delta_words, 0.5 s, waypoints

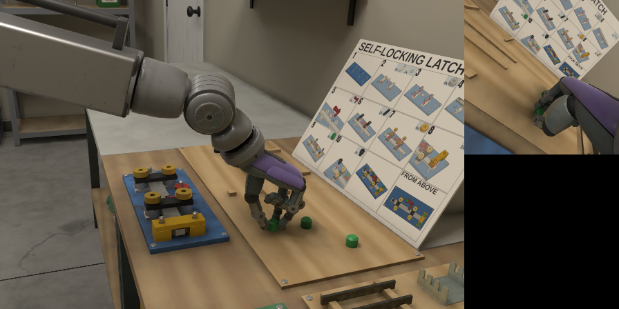R 74 356 658, 0 100 0, 94 0 35, 11, tips 15 34 121, 23 58 122, 6 61 123, -8 29 66, -17 31 58. Base. Camera 376, 1 35 94, 100 -3 0

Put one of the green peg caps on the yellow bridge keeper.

R left 50 up 55 near 6 close 11t501507498i499497499m500497499r500500498l501500501 B500500500
